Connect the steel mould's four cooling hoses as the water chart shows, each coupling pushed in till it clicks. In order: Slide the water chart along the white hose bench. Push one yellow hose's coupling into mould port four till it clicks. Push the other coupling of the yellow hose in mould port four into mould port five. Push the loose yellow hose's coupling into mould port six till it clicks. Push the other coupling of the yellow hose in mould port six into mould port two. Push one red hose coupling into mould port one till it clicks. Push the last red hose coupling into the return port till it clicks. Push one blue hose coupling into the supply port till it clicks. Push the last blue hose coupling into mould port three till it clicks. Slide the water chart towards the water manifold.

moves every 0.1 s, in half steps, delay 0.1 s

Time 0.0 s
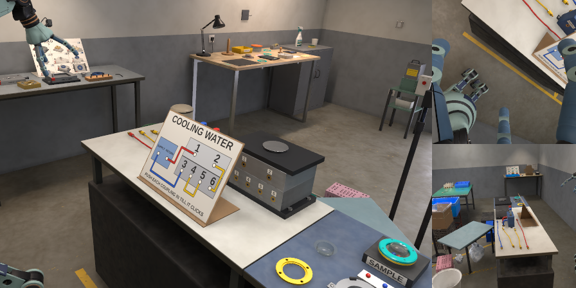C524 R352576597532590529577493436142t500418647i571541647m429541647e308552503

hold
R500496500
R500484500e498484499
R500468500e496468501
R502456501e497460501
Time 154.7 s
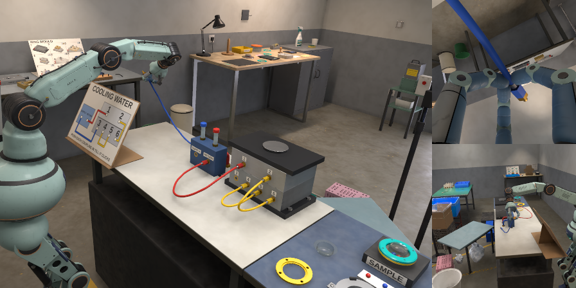C524 R421612715448566555423436503003t500499632i514511632m492505631e392568620

R502406445514530510500
R510424422509530506500
R518442405503528503500
R522458396498526500500
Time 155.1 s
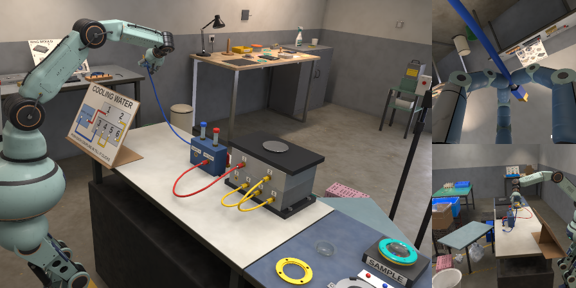C524 R423595700459558571429432515003t500499632i514511632m492505631e382545602

R526468391494526499500
R526472389492524498500
R526474389492524498500
R528474391492524498500
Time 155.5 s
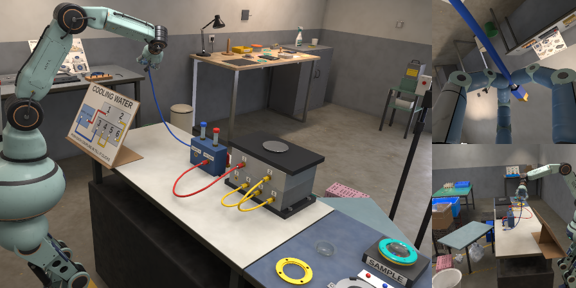C524 R429588676475561575432433531003t500499632i514511632m492505631e371533586

R528474391492524498500
R528474390492524498500
R528474390492524500500
R528472391492524500500
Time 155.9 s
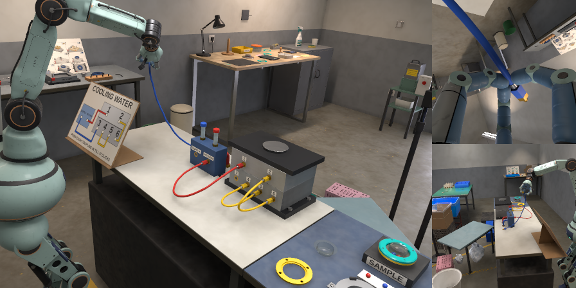C524 R435582651490564576439435546003t500499632i514511632m492505631e361527576

R528474391492524500500
R528474391492524500500
R528474391492526500500
R530474392492526500500
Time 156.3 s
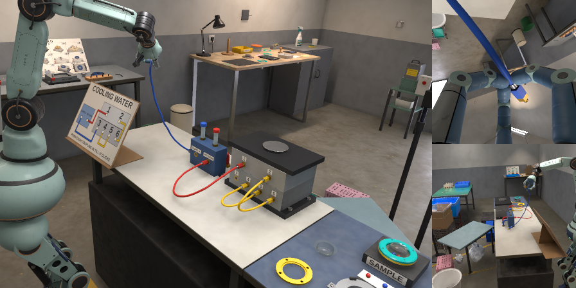C524 R441577627505567574450438560003t500499632i514510632m492505631e353524571

R528474391491524502500
R530474390491524502500
R530472390491526502500
R530474392493526502500
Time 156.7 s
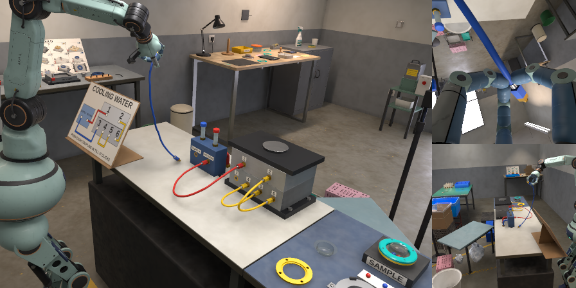C524 R447571603518571568463441572003t500499632i514510632m492505631e350524569

R530474390493524502500
R530474392493524502500m521488478
R527476404493522502500
R523482419493518502500
